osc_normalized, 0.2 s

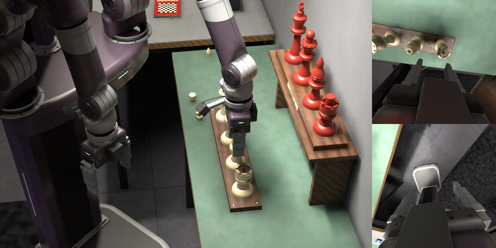R 315 -152 202, 0 0 -100, 0 -100 0, 94. L 462 147 170, 1 0 -100, 70 -71 1, 57. Base. Camera 1049 -726 1163, -49 57 -66, 77 64 -2

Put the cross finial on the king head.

[0.000, 0.000, 0.000, 0.000, 0.000, 0.000, -1.00, -0.295, 0.100, -0.023, -0.002, 0.000, -0.035, -0.21, 0.000, 0.000, 0.000]
